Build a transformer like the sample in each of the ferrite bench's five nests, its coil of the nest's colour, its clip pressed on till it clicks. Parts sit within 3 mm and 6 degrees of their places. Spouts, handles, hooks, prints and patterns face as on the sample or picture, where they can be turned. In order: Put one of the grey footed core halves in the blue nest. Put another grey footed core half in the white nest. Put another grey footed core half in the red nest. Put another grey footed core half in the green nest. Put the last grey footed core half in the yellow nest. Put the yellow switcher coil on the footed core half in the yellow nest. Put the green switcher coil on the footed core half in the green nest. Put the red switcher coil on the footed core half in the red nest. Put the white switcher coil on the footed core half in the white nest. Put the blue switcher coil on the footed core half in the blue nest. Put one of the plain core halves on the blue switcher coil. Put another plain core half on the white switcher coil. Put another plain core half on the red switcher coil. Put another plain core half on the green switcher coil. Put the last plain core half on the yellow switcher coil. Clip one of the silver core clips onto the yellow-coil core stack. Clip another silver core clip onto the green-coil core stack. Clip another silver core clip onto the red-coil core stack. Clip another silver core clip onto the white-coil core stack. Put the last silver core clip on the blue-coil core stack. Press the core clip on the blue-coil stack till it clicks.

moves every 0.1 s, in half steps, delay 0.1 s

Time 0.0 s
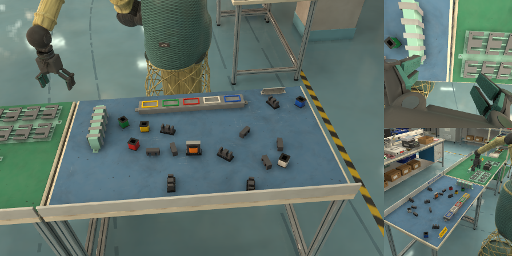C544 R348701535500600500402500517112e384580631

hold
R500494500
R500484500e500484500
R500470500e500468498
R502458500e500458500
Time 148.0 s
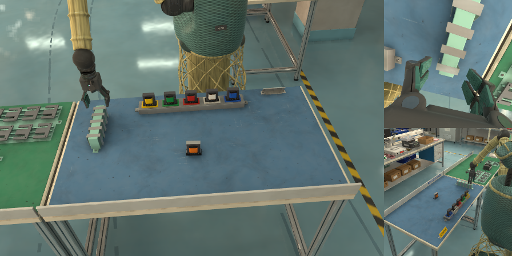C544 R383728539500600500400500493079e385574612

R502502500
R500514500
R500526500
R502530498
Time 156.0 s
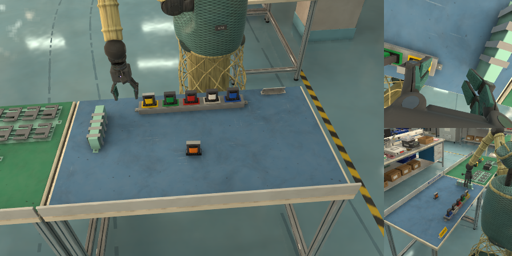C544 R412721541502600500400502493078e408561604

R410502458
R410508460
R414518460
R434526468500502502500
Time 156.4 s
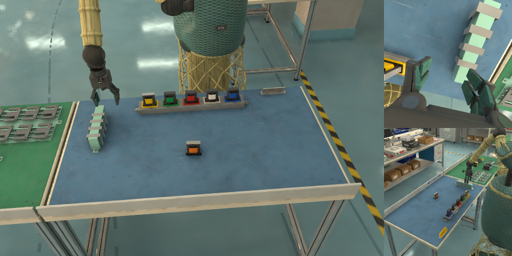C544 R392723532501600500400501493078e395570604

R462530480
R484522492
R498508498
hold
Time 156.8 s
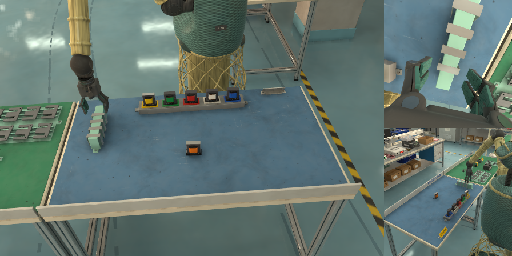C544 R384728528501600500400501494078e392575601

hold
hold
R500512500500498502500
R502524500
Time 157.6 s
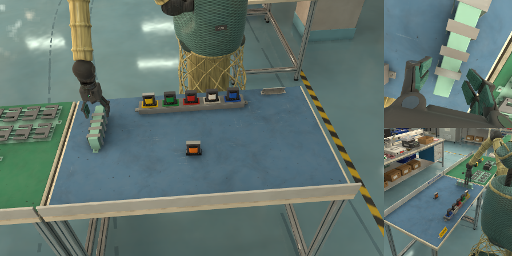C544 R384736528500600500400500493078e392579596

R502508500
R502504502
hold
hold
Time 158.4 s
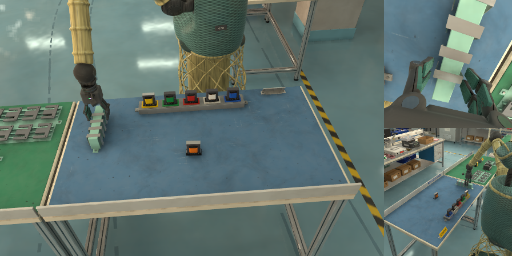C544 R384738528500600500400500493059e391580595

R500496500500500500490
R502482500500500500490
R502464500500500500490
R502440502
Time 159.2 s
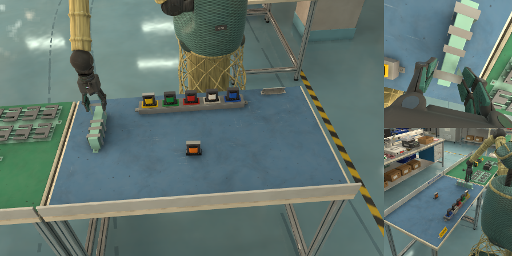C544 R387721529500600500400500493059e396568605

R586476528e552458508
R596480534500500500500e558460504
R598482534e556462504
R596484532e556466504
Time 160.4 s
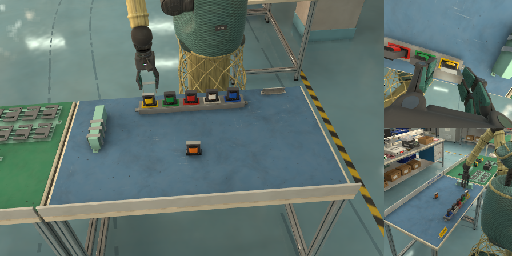C544 R451709551499600500400499493059e439546609

R586508528e556492490
R560520520
R532526508
R510518502
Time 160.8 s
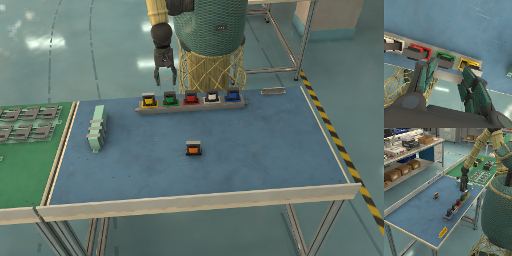C544 R464713555499600500400499493059e450546605

hold
hold
hold
R502506500
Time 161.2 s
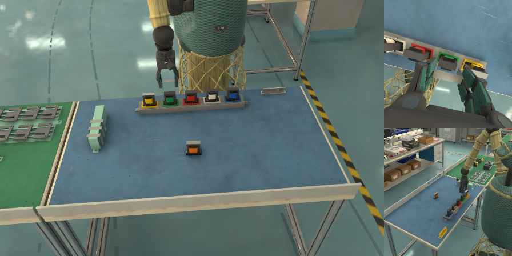C544 R464713556500600500400500493059e450546604

R500514502
R500516502
R502518500
R502526500500502500500
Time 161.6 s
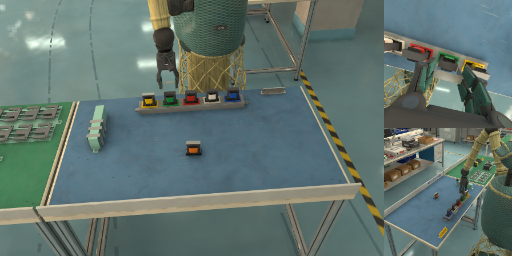C544 R464716556500600500400500493059e451548600

R500532500
R500538500
R500538500
R500534500
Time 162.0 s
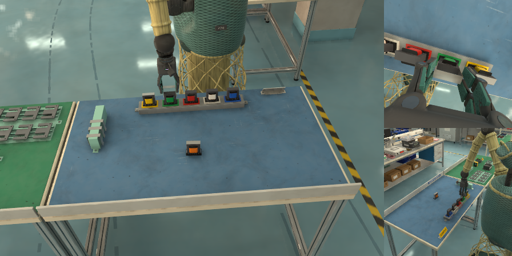C544 R464725556500600500400500494059e455553592

R500528500
R500522502
R500516502
R502512500
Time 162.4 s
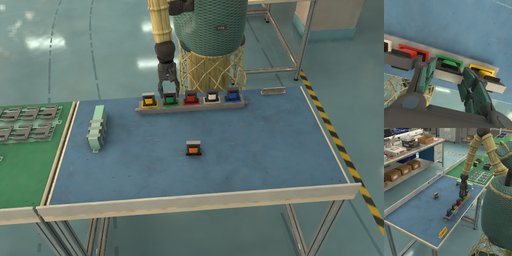C544 R464730556500600500400500494059e457556586

R502514500
R502516502
hold
R500508502
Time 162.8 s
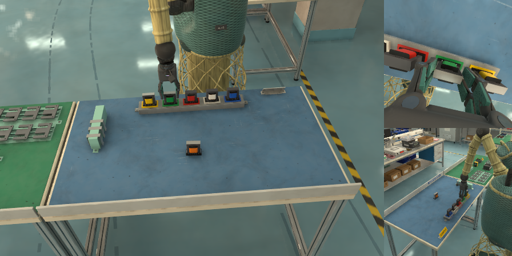C544 R464730556500600499400500494059e458556586

R500500502
R500494502
R502490502
R502490502
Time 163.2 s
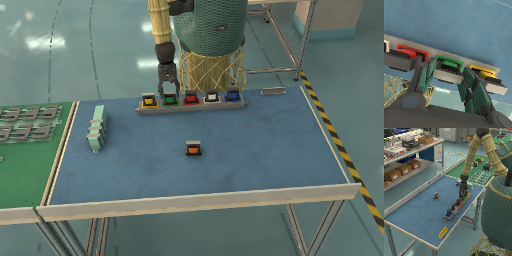C544 R464730556500600500400500494059e457555587

hold
hold
R500500502
R500504502
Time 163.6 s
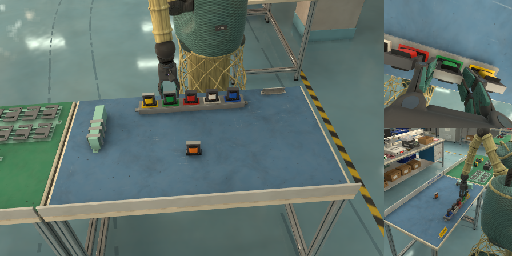C544 R464729556500600500400500494059e457555587

R500504502
R502502502
hold
R500500502
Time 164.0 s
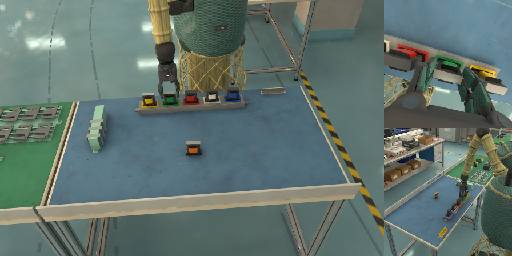C544 R464730556500600500400500494059e458556586

hold
hold
R500500502500500500515
hold
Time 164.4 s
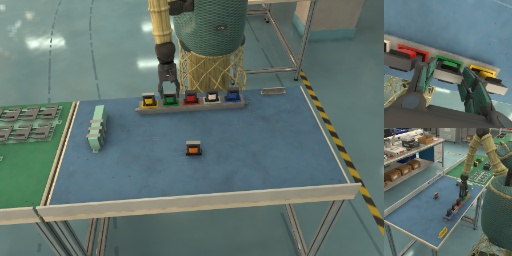C544 R464730556500600499400500493061e457556586

hold
hold
R502490500
R502474500
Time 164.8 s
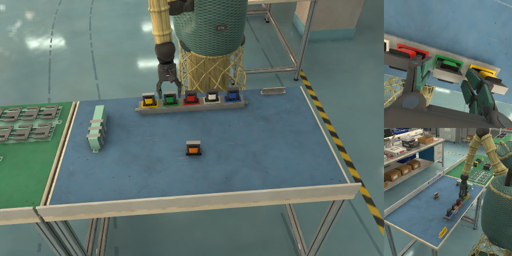C544 R464730556500600500400500494074e457555587

R490464496500500500504
R470462488
R446470474
R422484460
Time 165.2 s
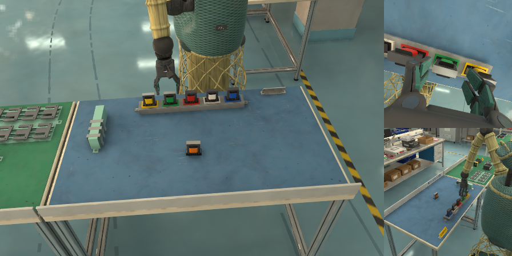C544 R460722554500600499400500493078e448552595

R408494454e414516506
R404498454e416520504
R404500454e426522502
R406500454e432524502
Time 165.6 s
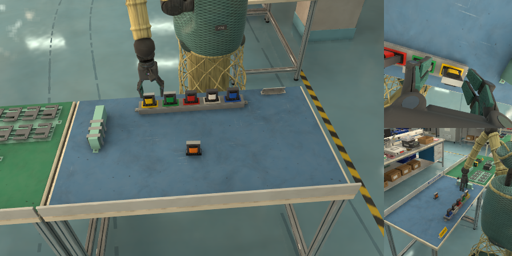C544 R440721544501600500400501493078e429556597

R406500454e436526504
R406500454e438528504
R406500454e440528502
R406498454e442530500
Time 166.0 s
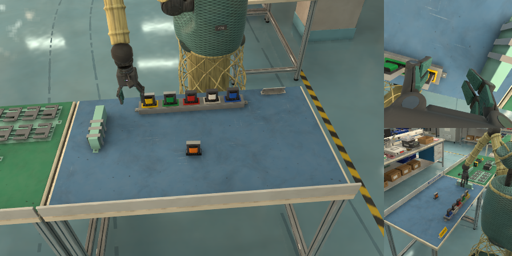C544 R416721533501600500400501493078e413562598

R406500454e444534500
R408502454e446536498
R410508454e448540494
R410516456e452544488
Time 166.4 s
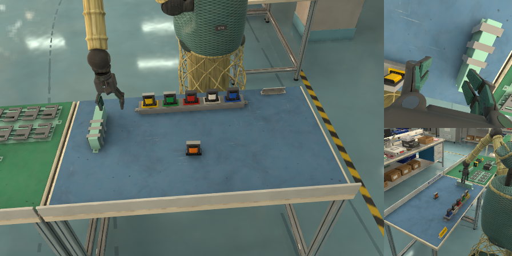C544 R398722523501600500400501493078e400571598

R428524464e462542484
R458530478e478534480
R484524490e492520482
R498510498e500506490
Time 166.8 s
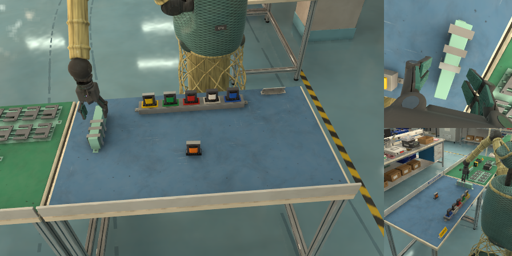C544 R385728517501600500400501493078e393578595

Re504500496
hold
hold
R502512500
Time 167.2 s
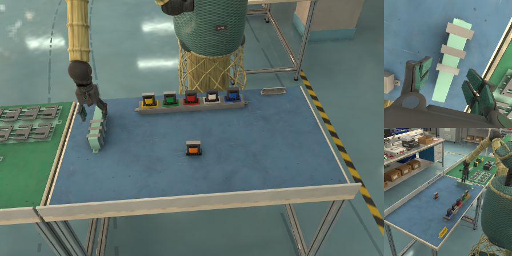C544 R385728517500600500400500493078e394578594

R502526500
R502532500
R502532500
R502524500
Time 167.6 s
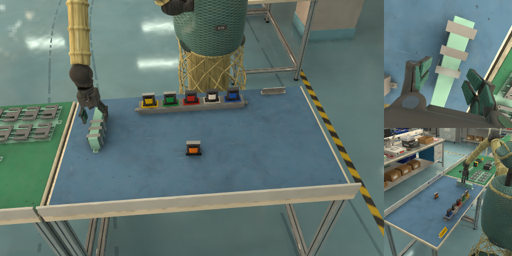C544 R385734517500600500400500493078e393582590

R500516500
R500510502
R502504502
hold
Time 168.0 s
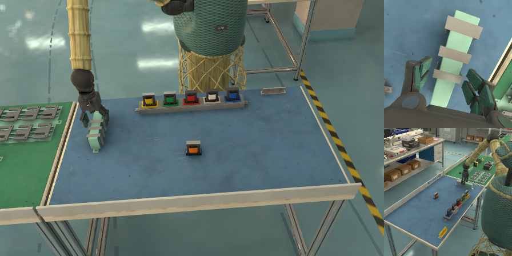C544 R385738517500600500400500493078e393583589

hold
R500498500500500500460
R500500500500500500460
R502500500500500500460
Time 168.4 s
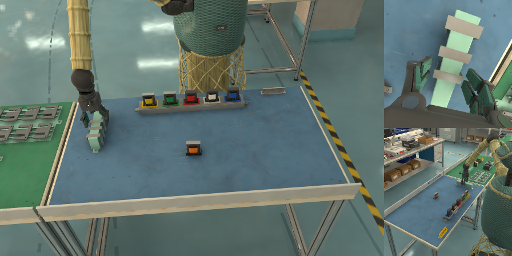C544 R385738517500600500400500493060e393583589

R502498502500500500460
R502496502500500502490
R500482500500500500490e498492510
R502464500500500500490e496484524
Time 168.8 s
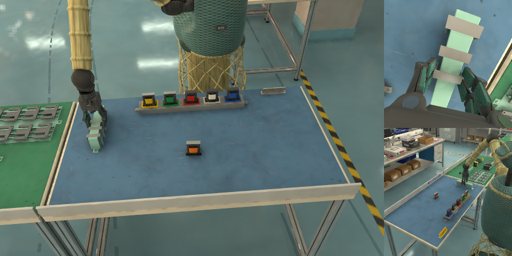C544 R385736517500600500400500493059e393582590

R500436502
R504418504
R524424508
R546444518
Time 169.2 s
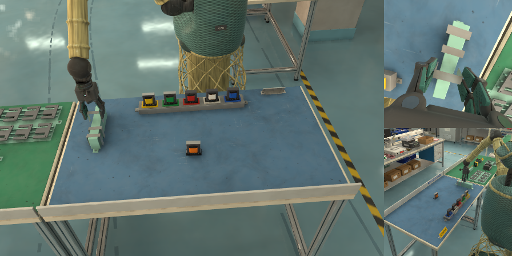C544 R388720518500600499400500493059e395574598

R570462526
R588474532e546458512
R596484538
R598490538
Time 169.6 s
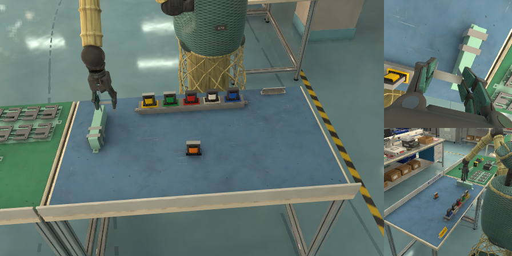C544 R404715524499600499400499493059e407564601

R598494536
R598494536
R598494538
R598494538e552476504
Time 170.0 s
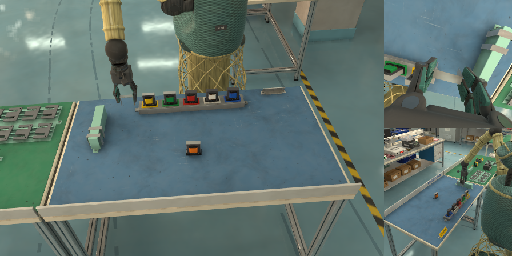C544 R425714533499600499400499493059e422556601

R598494538e552478504
R598494536
R598492536
R598492536
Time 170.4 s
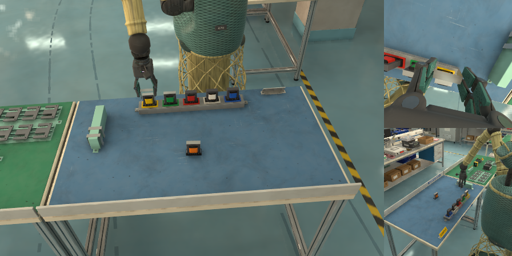C544 R447713541499600500400499493059e436551601

R598494538
R598494538
R598494536
R598494536
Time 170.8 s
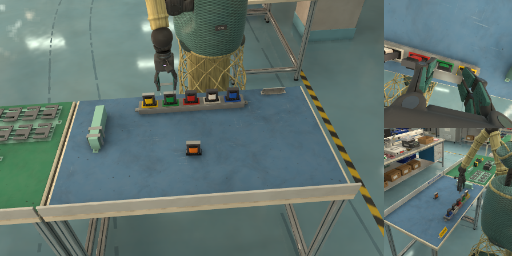C544 R471711550499600500400499494059e453546603

R598498536
R592502534
R570510524
R542516512
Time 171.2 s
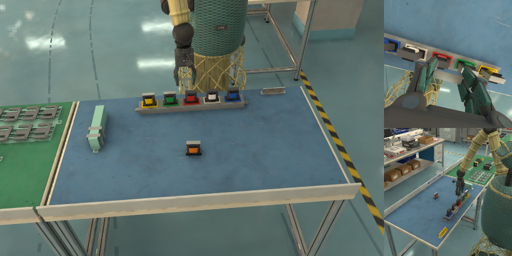C544 R487712557499600500400498494059e469545604

R518514506
hold
R502498500
hold
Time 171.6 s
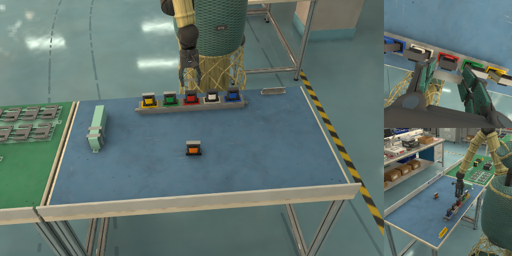C544 R489714557500600500400500493059e470546602

hold
hold
R500500498
R500500498
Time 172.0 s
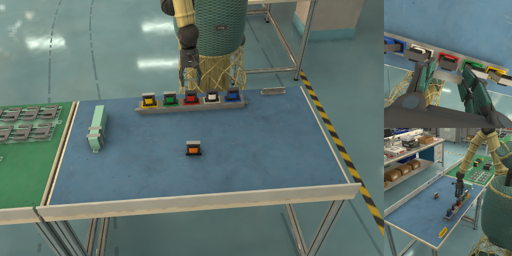C544 R489714557500600500400500493059e470546602

hold
hold
hold
R500506502
R500512502
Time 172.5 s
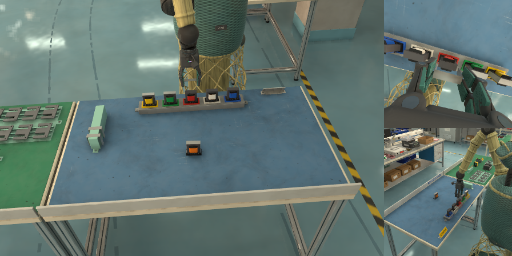C544 R489714557500600500400500493059e470546602

R500516500
R500520500
R502526502
R502532500
